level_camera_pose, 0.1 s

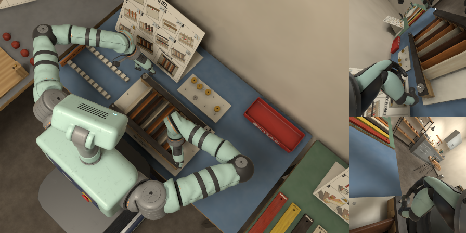R 84 1370 280, 0 100 1, 9 1 -100, 9, tips 15 23 91, 15 52 92, 5 38 53. L -60 1363 661, 0 100 -1, -94 0 33, 20, tips 13 -17 91, 14 -62 92, 5 -37 62. Base. Camera 2305, 5 95 32, 100 -5 0
R521843320500600501509501400009t500500500i500500500m500500500 L485841415500600499406500533020t500500500i500500500m500500500 B500500500

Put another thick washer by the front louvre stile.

R519846317500600500503500400000t501509496i501491496 L485841415500600500406500533020
